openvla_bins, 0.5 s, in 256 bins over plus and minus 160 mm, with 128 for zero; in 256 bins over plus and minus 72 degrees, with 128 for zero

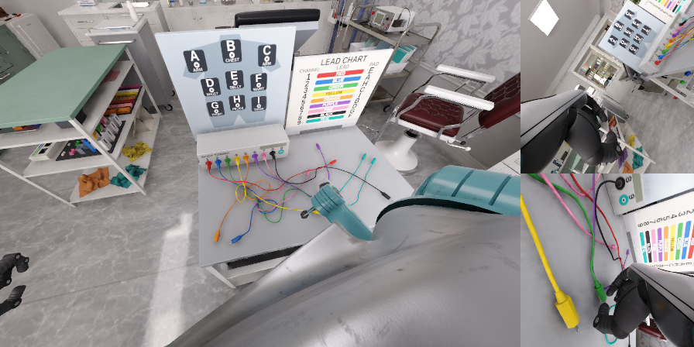R 271 97 675, 53 52 67, -1 -79 62, 8, tips 18 30 105, 18 64 107, 6 44 73. L -488 214 360, -25 13 96, -3 99 -14, 13, tips 18 -27 107, 17 -67 108, 7 -43 74. Base. Head -33 52. Camera 597, 0 -62 -79

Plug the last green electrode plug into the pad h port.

128 133 134 128 128 128 28 127 125 130 127 133 131 128 128 130 128 128 128 128 128 128 33 128 128 128 128 128 128 128 128 128 128 128 128 128 128
